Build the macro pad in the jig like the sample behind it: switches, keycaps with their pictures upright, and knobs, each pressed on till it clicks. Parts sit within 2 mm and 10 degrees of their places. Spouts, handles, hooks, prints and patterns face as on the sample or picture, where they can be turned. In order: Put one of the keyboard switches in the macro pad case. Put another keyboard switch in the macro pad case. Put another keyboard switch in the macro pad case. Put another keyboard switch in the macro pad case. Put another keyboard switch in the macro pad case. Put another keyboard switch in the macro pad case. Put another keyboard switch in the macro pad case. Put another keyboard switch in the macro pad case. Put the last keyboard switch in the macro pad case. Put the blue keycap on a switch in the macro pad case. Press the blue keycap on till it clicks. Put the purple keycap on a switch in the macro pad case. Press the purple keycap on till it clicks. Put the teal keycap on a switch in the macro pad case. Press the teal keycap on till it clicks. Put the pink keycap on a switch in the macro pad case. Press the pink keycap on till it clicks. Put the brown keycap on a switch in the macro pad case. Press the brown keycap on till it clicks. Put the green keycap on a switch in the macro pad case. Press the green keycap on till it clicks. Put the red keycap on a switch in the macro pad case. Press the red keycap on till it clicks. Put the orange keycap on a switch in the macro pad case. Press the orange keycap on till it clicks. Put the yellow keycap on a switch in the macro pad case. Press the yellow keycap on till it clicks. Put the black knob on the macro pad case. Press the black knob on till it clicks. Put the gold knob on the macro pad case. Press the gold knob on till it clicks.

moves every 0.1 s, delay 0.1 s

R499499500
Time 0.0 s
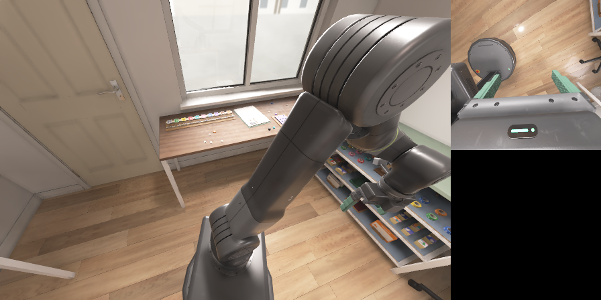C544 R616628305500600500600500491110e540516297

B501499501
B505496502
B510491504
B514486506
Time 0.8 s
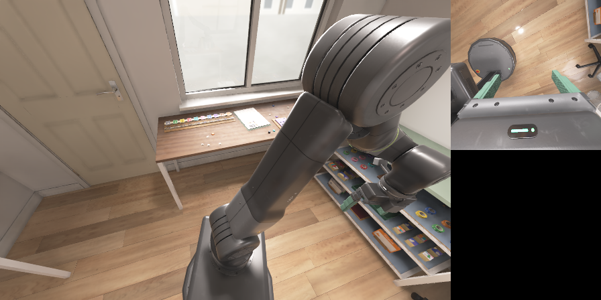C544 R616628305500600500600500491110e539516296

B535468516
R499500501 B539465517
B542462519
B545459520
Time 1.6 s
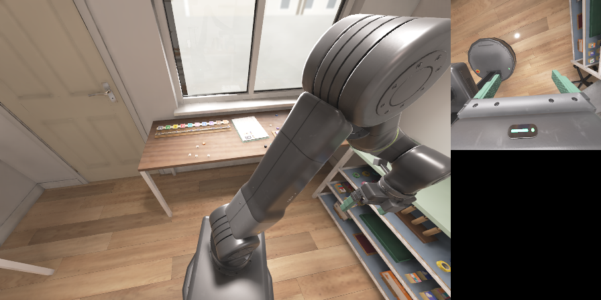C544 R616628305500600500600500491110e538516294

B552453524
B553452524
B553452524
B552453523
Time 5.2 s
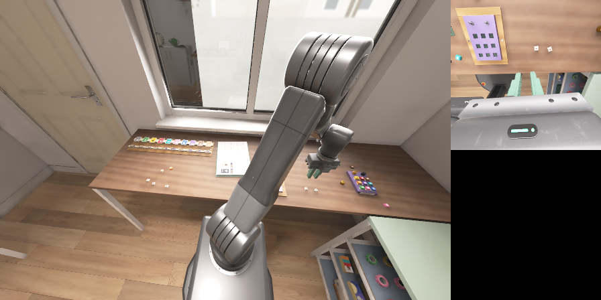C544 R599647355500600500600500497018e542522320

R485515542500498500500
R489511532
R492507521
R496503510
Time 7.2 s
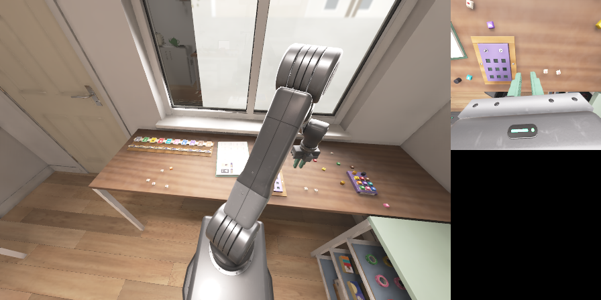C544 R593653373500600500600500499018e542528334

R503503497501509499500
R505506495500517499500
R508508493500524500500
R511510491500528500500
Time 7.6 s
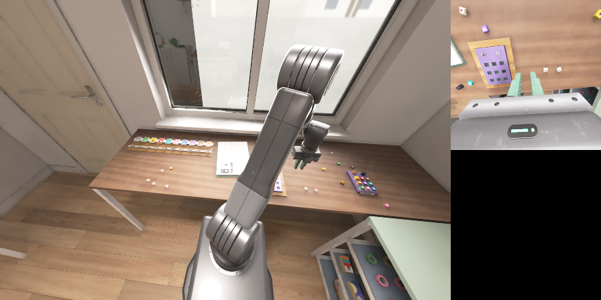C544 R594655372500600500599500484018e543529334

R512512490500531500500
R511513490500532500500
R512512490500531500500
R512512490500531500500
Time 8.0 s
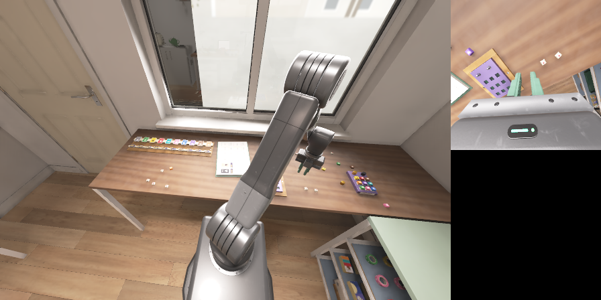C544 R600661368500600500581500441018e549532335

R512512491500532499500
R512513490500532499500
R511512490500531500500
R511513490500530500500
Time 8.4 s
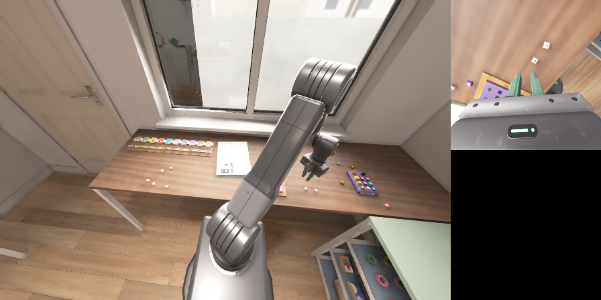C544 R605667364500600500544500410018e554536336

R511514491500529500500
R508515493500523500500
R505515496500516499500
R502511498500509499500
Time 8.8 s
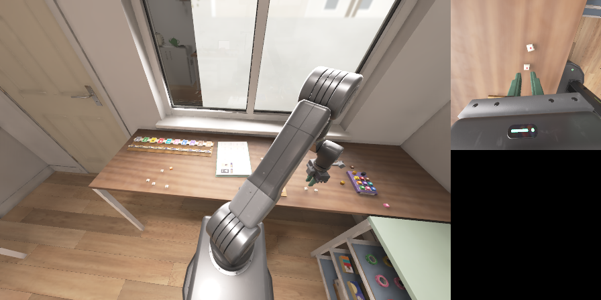C544 R611674360500600500500500400018e561541337

R500506498
hold
hold
R499499500
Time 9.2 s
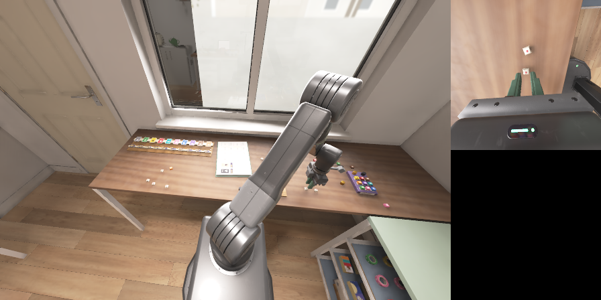C544 R611677360500600499495499400018e562542338

hold
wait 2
R499504499
R499508499501499500500
R499511499501498500500
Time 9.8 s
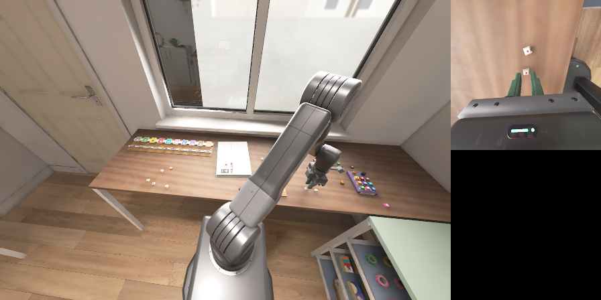C544 R611678360500600500495500400018e563543338

R499511499
R499508499
R499504499
hold
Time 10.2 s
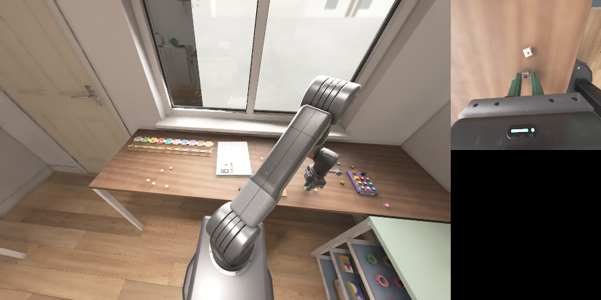C544 R611683360500600500497500400018e565546340

hold
R499499499500500500481
hold
hold
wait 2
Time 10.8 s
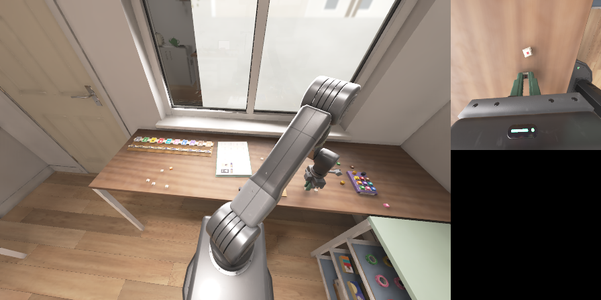C544 R611683360500600500497500400003e565546340

hold
R500498500
R499495500
R497490500
R491482501
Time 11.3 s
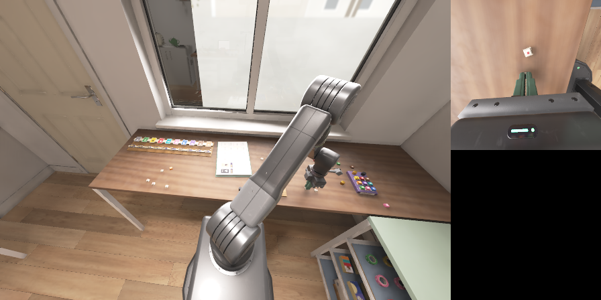C544 R611682360500600500497500400003e564546340

R483476505
R470475509500501500500
R459478512500502500500
R453486514
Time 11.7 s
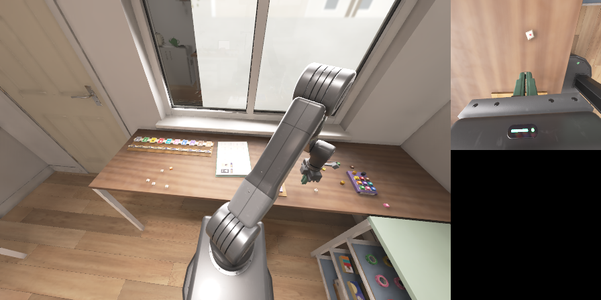C544 R601672363500600500496500400003e556538338

R451494516500502500500
R450498516
R450499516500502501500
R452500515
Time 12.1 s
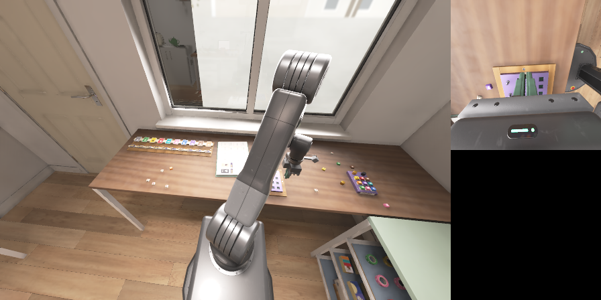C544 R579669370501600500493500400003e542532340

R455503513500501500500
R465506510500501500500
R476508507
R488508504501501501500
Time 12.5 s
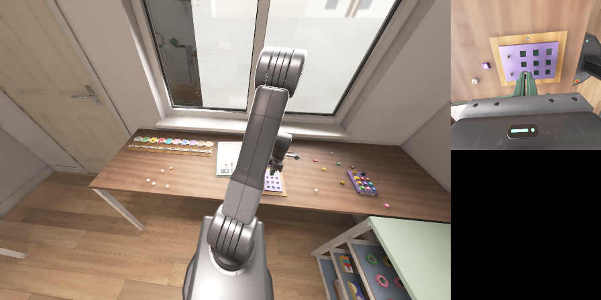C544 R562671376501600499491499400003e532531344

R496506500
hold
hold
R500499500
hold
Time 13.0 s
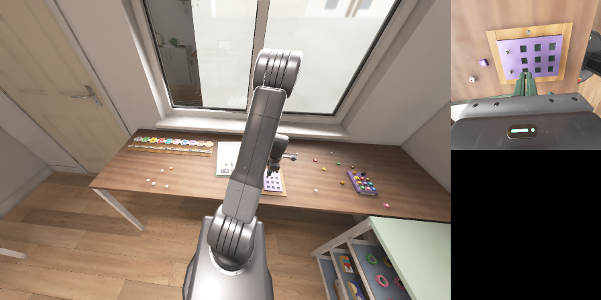C544 R560674376500600500490500400003e531532347

hold
hold
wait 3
R499504499
R499509499
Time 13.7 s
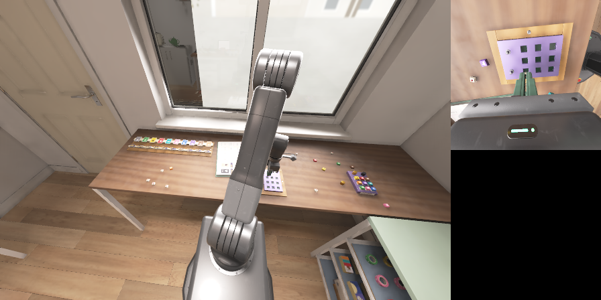C544 R560675376500600500490500400003e531533347

R499510499
R499508499
R500506499
R500506499
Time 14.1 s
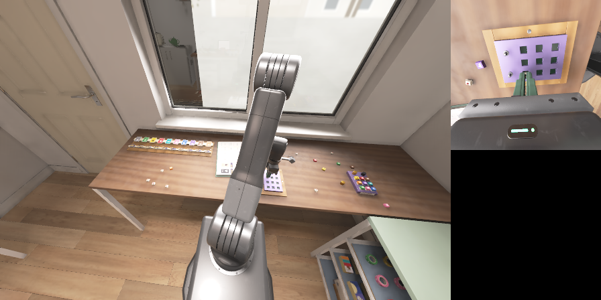C544 R560678376500600500490500400003e532535350

R499507499
R499508499
R499511499
R499515499
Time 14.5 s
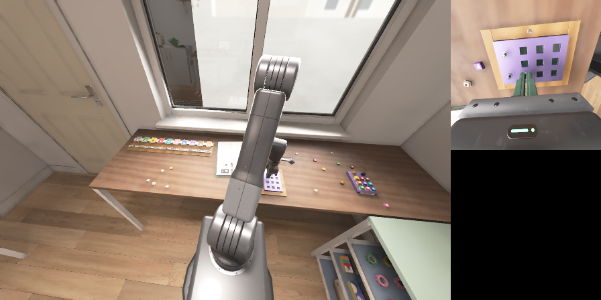C544 R561680377500600500491500400003e533536352

R499515499
R499514499
R499508499
R499502499
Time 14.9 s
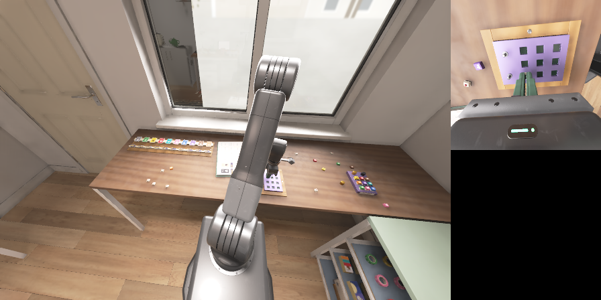C543 R561680377500600501491501400003e533537352

R499500499
hold
hold
R499500499500500500516
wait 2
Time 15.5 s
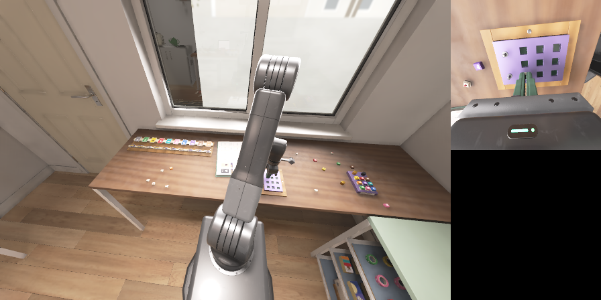C544 R560680376500600500490500400003e532536351

hold
hold
hold
R500497499
R500493499
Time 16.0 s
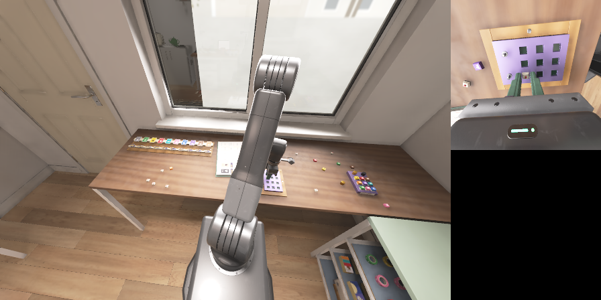C544 R560680376500600500490500400019e532537351

R502488499
R506484497500499500500
R515484495500497500500
R526489492500495500500
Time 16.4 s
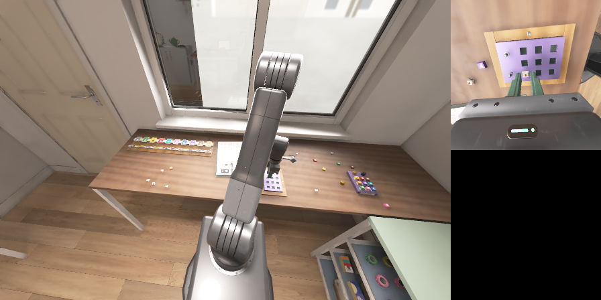C544 R562675376500600500491500400019e532533348

R535495489500494500500
R541498486500494500500
R544499486500493499500
R544499486500493499500
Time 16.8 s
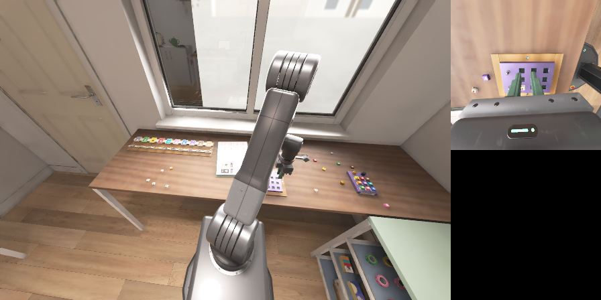C544 R576672372500600500499500400019e540533343

R544500486500493500500
R544500486500493500500
R544499486500493499500
R544499486500493499500
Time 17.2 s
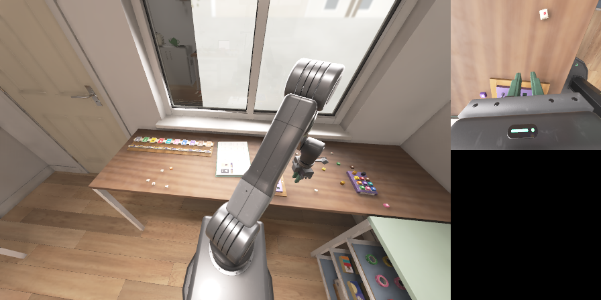C544 R596673366499600500511500401019e552537339

R542500486500493499500
R540501487500493500500
R534504489500494500500
R525508491500496499500
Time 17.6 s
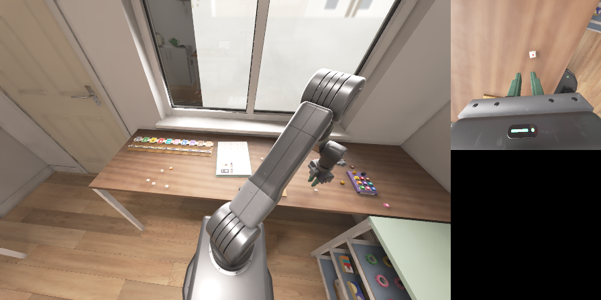C544 R616673360499600500522501402019e563542336

R515509495500497499500
R506506498
R500504499
hold
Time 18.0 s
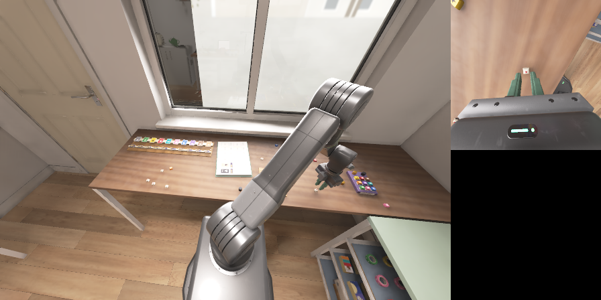C544 R624677358500600500526500404019e569546335

hold
hold
hold
R500503499
R500508499500499500500
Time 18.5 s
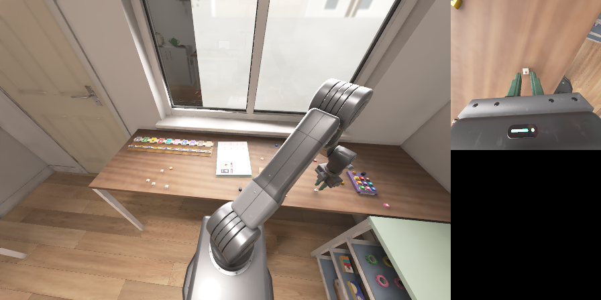C544 R623677358500600500526500403019e569546335

R500511499
R499511499500499500500
R499508499
R499505500
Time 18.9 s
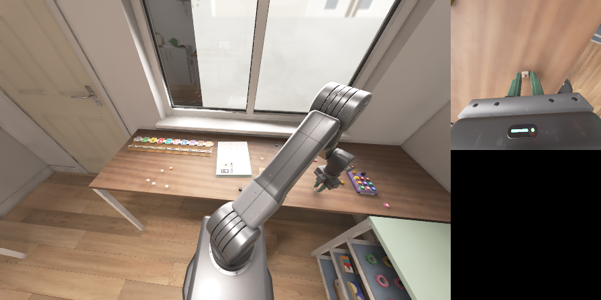C544 R624682357500600500528500404019e571550337

hold
hold
R499499499500500500481
hold
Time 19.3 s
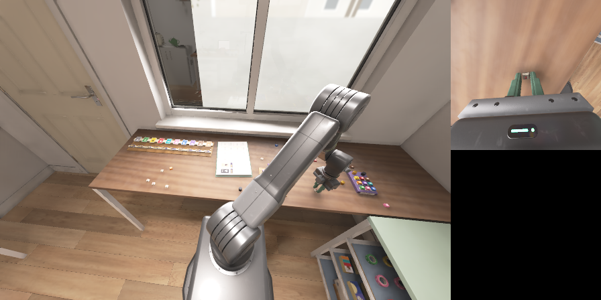C544 R624683358500600500528500404019e572550337

hold
hold
R499498500
R499495500
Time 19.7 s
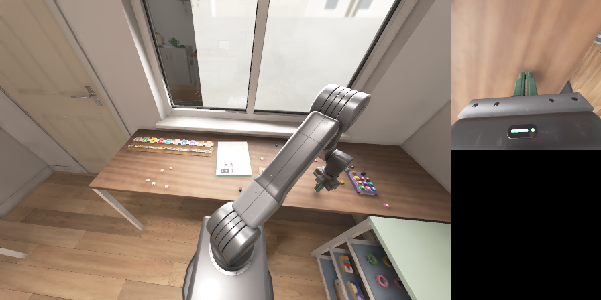C544 R624683357500600500528500404003e572550337

R498490500
R491482500500501499500
R481475502500503499500
R468474504500506500500
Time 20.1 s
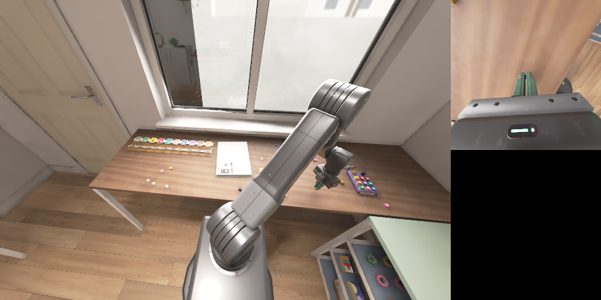C544 R621677358501600500526500404003e569547336

R458478507500507501500
R452486508500508501500
R449494508500509500500
R448498508500508500500
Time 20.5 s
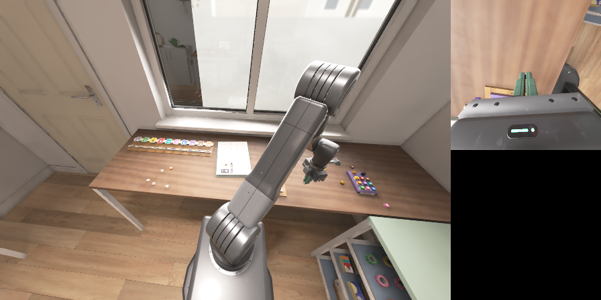C544 R602670361500600500515500401003e556536336

R448499508500508500500
R448499508500509501500
R448499508500508501500
R449500508500508500500
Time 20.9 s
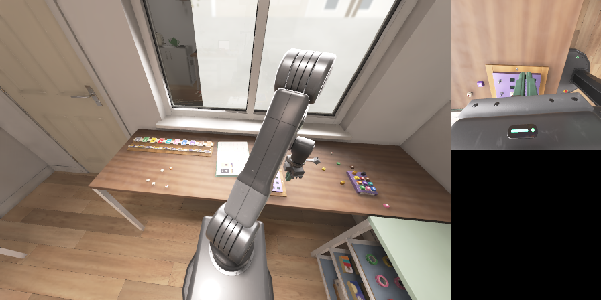C544 R579669365500600500502500400003e543531338

R453502508500508500500
R464506505501506501500
R476508503501504501500
R488507501
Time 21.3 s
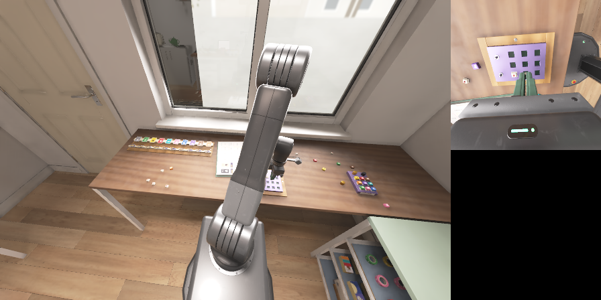C544 R562671368500600500492500400003e532529341

R496506500500501500500
hold
hold
hold
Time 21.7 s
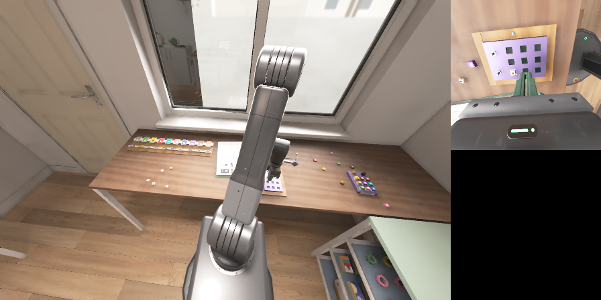C544 R560674368500600500490500400003e531530344

hold
hold
R500500500
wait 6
R500504499
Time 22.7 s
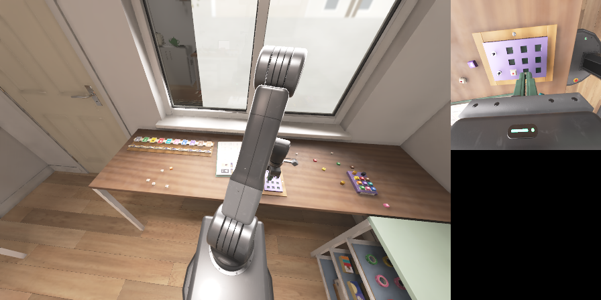C544 R560674368500600500490500400003e531530344

R499509499
R499510500
R499509499
R500507499
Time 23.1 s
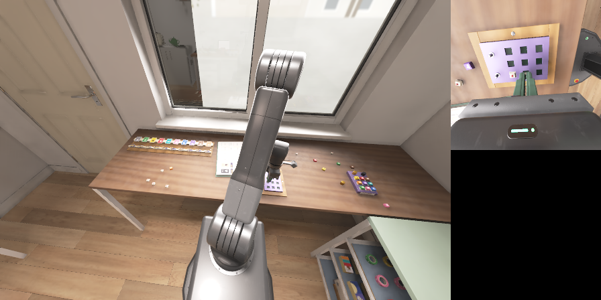C544 R560678368500600500490500400003e532533347

R500506499
R500507500
R499508500
R499511500
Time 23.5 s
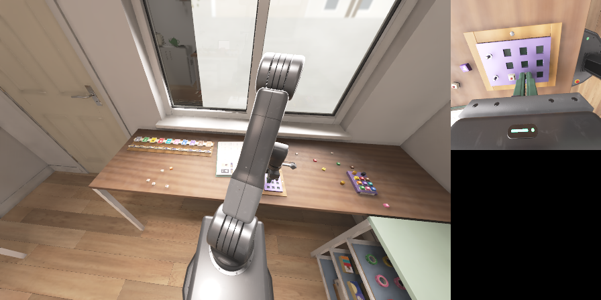C544 R560680369500600500490500400003e533535349

R500514500
R500515500
R500514500
R500508500
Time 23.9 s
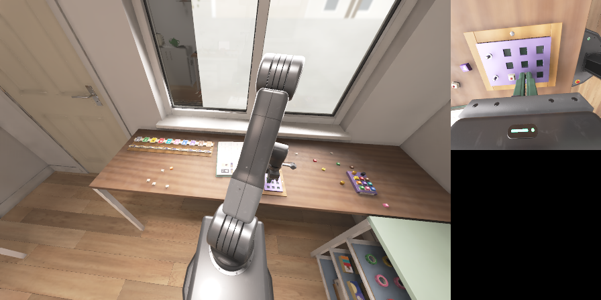C543 R560680369500600500490500400003e534535350

R500502500
R500501500
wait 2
R500501500500500500516
hold
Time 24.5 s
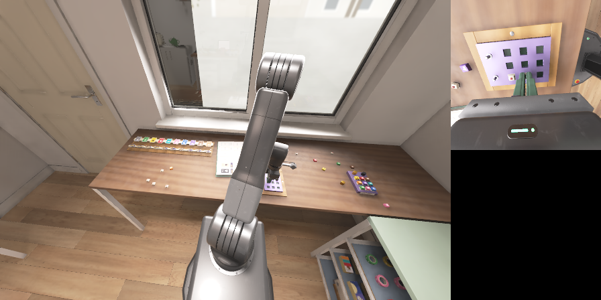C544 R560680368500600500490500400003e533535349

hold
hold
R499500499
hold
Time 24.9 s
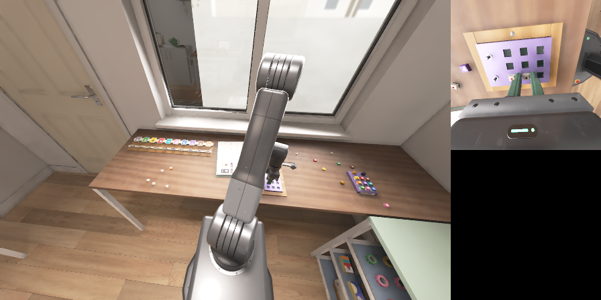C544 R560680369500600500490500400019e533535349

R499497499
R500493499
R500488502
R499483506500501500500
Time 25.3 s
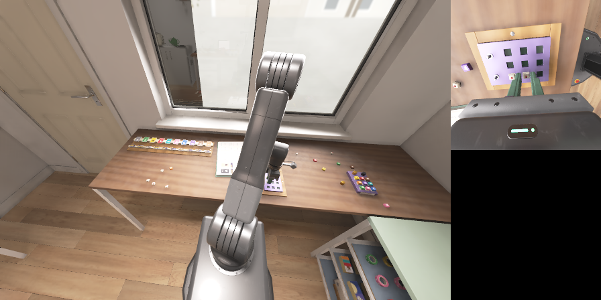C544 R560678368500600500490500400019e533534348

R499484516500504500500
R500489528500506500500
R500495538500508500500
R500498544500509500500
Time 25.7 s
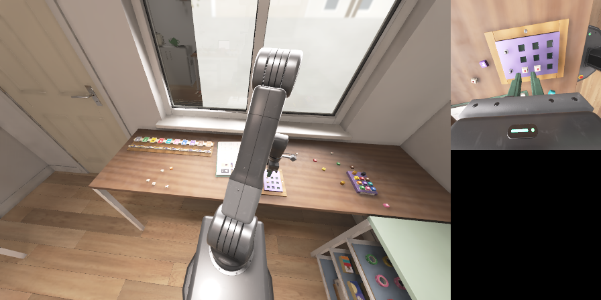C544 R560673381500600499481499402019e530533348

R499499547501510500500
R499500547501510500500
R500500546500509499500
R500501544500509499500
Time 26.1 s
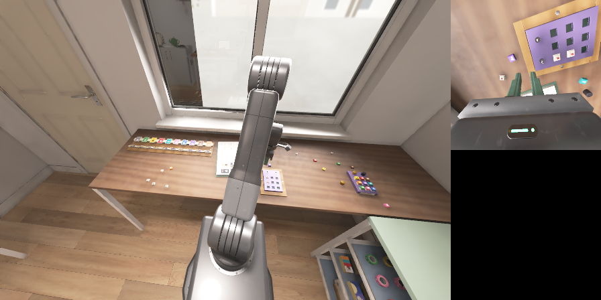C544 R560673399500600500469500405019e528538354

R499504537501508500500
R500508527501506500500
R500509516500504500500
R500507506
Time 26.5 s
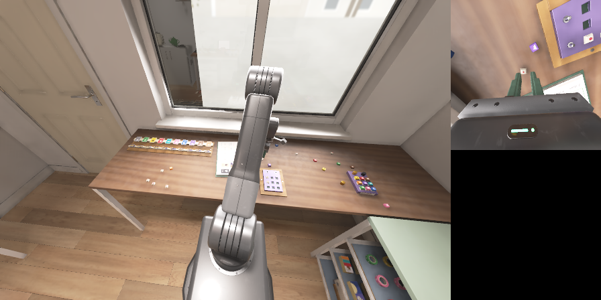C544 R560675414500600499458500409019e528545362

R500504500
R500501499501500500500
hold
hold
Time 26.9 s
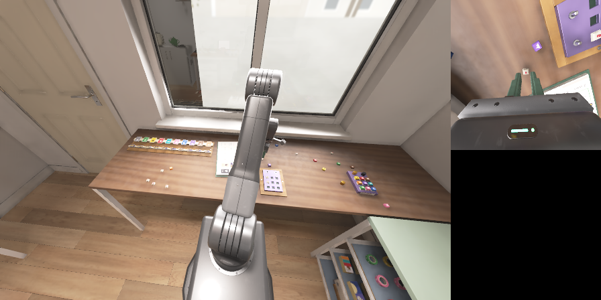C544 R560677415500600500458500409019e528547364

R499503499
R499508499
R499511500
R500511500
R500508500
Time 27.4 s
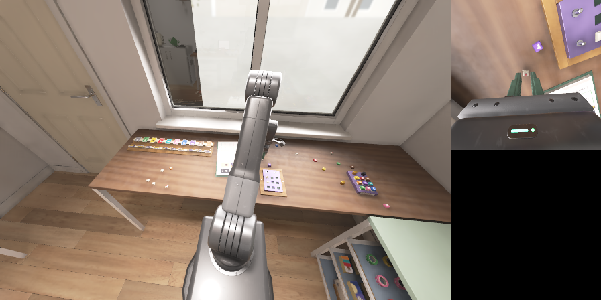C544 R560680415500600500458500409019e528549366

R500505499
hold
hold
R499499499500500500481
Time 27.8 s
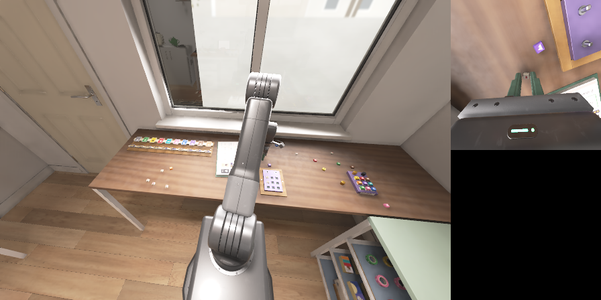C544 R560683415500600500458500409019e529551367

hold
hold
hold
hold
hold
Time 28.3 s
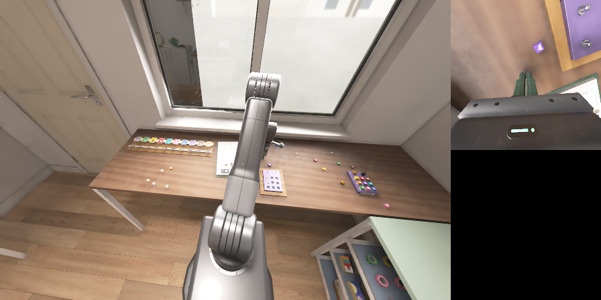C544 R560683415500600500458500409003e529551367

R500499500
R500495499
R500490497
R499482491500498500500
R499476482500496500500
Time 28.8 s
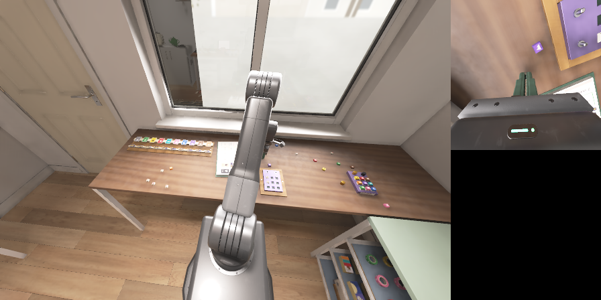C544 R560680414500600500458500409003e529550366

R499474468500495500500
R499478456500493500500
R499486449500491500500
R498494447500491500500
